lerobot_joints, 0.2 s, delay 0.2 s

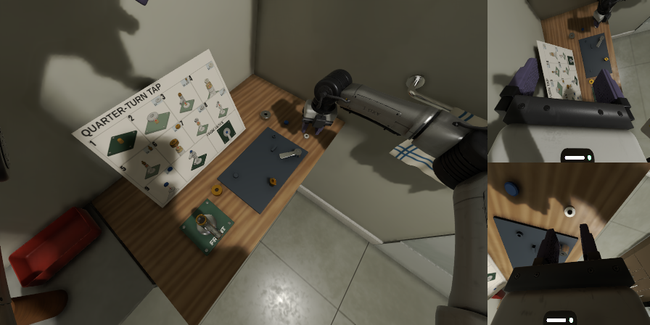R joints 88 40 -97 78 -89 81 53, 620 -279 71, 1 1 -100, -26 -97 -1, 37. L joints 98 26 -40 93 -95 100 -4, 530 103 518, 48 -54 -70, -87 -42 -27, 94. Torso joints 264. Base. Head -4 62. Camera 225 -5 575, 48 -4 -88, -8 -100 0
{"right_j1.pos": 88.4, "right_j2.pos": 40.5, "right_j3.pos": -97.0, "right_j4.pos": 78.3, "right_j5.pos": -89.5, "right_j6.pos": 81.1, "right_j7.pos": 53.1, "right_grip.pos": 39, "left_j1.pos": 98.3, "left_j2.pos": 25.8, "left_j3.pos": -40.1, "left_j4.pos": 92.7, "left_j5.pos": -95.4, "left_j6.pos": 99.6, "left_j7.pos": -3.8, "left_grip.pos": 100, "t1.pos": 264.1, "forward.pos": 0.0, "left.pos": 0.0, "turn_left.pos": 0.0, "pan.pos": -4.4, "tilt.pos": 61.6}

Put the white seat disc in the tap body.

{"right_j1.pos": 87.2, "right_j2.pos": 39.5, "right_j3.pos": -97.2, "right_j4.pos": 74.7, "right_j5.pos": -89.7, "right_j6.pos": 80.6, "right_j7.pos": 50.5, "right_grip.pos": 39, "left_j1.pos": 98.3, "left_j2.pos": 25.8, "left_j3.pos": -40.1, "left_j4.pos": 92.7, "left_j5.pos": -95.4, "left_j6.pos": 99.6, "left_j7.pos": -3.8, "left_grip.pos": 100, "t1.pos": 264.1, "forward.pos": 0.0, "left.pos": 0.1, "turn_left.pos": 0.0, "pan.pos": -4.2, "tilt.pos": 61.5}
